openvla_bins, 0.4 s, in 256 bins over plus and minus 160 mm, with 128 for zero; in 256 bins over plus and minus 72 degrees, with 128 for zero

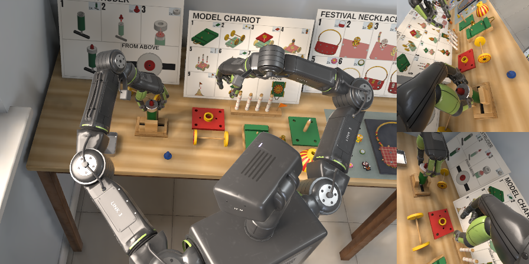R 86 -128 1254, -9 59 80, -69 -62 37, 17, tips 15 25 124, 15 69 125, 6 44 74, -9 40 66, -21 39 59. L -145 -81 1290, -7 59 81, -96 19 -22, 30, tips 18 -25 124, 24 -69 125, 6 -71 125, -10 -43 56, -22 -41 51. Base. Camera 1132, 9 -58 -81

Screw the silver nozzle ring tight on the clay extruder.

128 128 128 128 128 128 44 128 128 128 128 128 128 128 128 128 128 128 128 128 128 128 128 128 128 128 130 130 93 132 158 139 130 110 133 128 110 134 128 128 128 128 128 128 128 128 128
